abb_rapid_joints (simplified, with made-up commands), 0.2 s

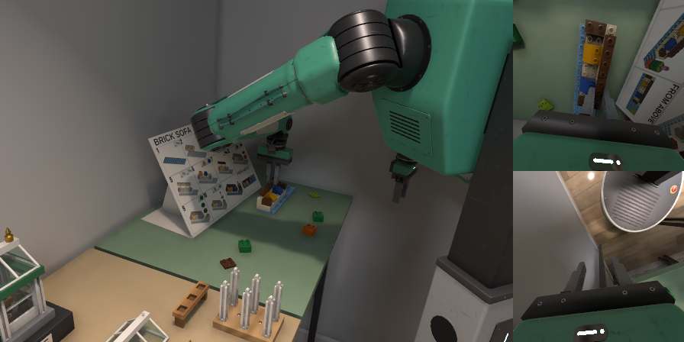R joints -5 22 -25 126 20 -111 5, 350 -197 83, -1 0 -100, -51 86 0, 50. L joints 52 29 -75 85 58 -82 9, 592 146 68, 0 0 -100, 70 71 1, 15. Torso joints 792. Base. Camera -521 694 608, 85 -37 -38, -37 -93 7
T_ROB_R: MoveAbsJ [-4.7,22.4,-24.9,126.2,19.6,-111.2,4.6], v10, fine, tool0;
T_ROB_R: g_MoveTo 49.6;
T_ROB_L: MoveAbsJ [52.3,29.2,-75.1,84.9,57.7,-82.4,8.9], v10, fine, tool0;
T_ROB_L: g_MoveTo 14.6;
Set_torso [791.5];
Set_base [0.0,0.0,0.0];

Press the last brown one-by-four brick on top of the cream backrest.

T_ROB_L: MoveAbsJ [52.1,29.3,-75.1,85.0,57.7,-82.3,9.0], v20, fine, tool0;
T_ROB_L: g_MoveTo 7.6;
